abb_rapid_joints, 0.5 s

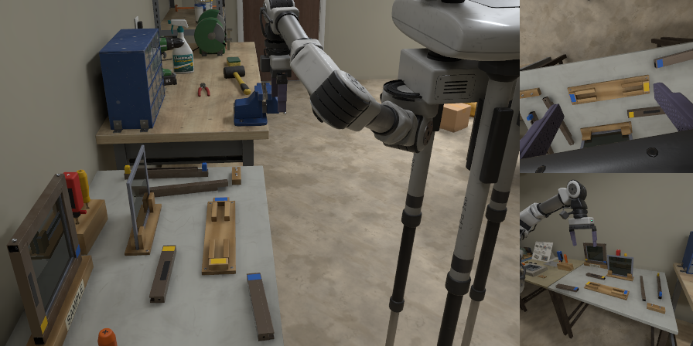R joints -49 113 56 119 52 105 97, 544 -113 423, 0 0 -100, 0 100 0, 110. Torso joints 671. Base. Camera 722 1140 852, -9 -89 -45, -99 11 -1
MoveAbsJ [-48.7,113.4,55.6,119.1,51.7,105.0,97.1], vmax, fine, tool0;
g_MoveTo 110.0;
Set_torso [670.8];
Set_base [0.0,0.0,0.0];

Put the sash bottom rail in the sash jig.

MoveAbsJ [-48.8,113.4,55.5,119.2,51.6,105.0,97.0], vmax, fine, tool0;
Set_base [90.1,-87.6,-2.2];
